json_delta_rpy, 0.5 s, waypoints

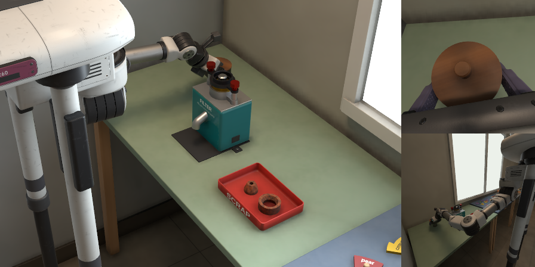R 822 371 62, 68 17 -71, 25 -97 0, 88. Base. Camera -245 -1120 1212, 44 66 -61, 83 -55 2

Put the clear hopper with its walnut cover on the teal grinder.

{"arm": {"position": {"x": -8.4, "y": -12.7, "z": 107.3}, "rotation": {"roll": -0.2, "pitch": -0.1, "yaw": -4.9}, "grip": 0.71}, "base": {"forward": 0.0, "left": -0.1, "turn_left": 0.0}}
